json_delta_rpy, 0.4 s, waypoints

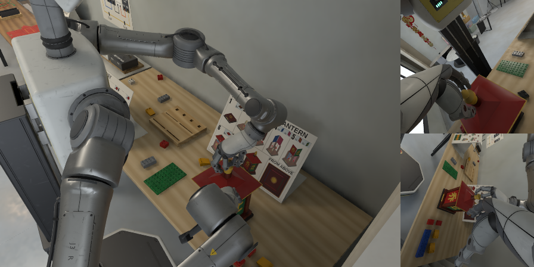R 289 -432 333, 42 -31 -85, 37 92 -15, 104, tips 9 -10 133, 25 112 135, 7 113 135, -11 113 131. L 420 -223 278, 0 0 -100, 97 -24 0, 45, tips 14 -20 134, 26 -81 135, 7 -81 135, -11 -43 71. Base. Camera -26 -752 1031, 40 63 -67, 85 -53 1

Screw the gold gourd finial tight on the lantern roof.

{"right": {"position": {"x": -0.2, "y": 0.0, "z": 0.1}, "thumb": {"thumb_x": 0.0, "thumb_y": 0.1, "thumb_z": 0.0}, "index": {"index_x": 0.0, "index_y": -0.1, "index_z": 0.0}}, "left": {"position": {"x": -5.6, "y": 12.4, "z": 56.3}, "grip": 0.53, "thumb": {"thumb_x": -0.8, "thumb_y": 4.9, "thumb_z": 0.0}, "index": {"index_x": -0.1, "index_y": -5.1, "index_z": 0.0}, "middle": {"middle_x": 0.0, "middle_y": -5.3, "middle_z": 0.0}, "ring": {"ring_x": 0.0, "ring_y": 0.0, "ring_z": 0.2}}}
